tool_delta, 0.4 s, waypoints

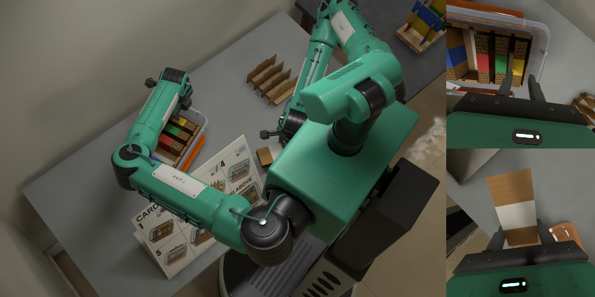R 263 1685 753, -3 100 -3, -30 2 95, 61. L -94 1629 868, 4 100 1, 51 -3 86, 33. Base. Camera 1749, 3 91 41, 100 -3 0

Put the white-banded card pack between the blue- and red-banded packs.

R480566433495521455490 L455545408470481533517 B500500500
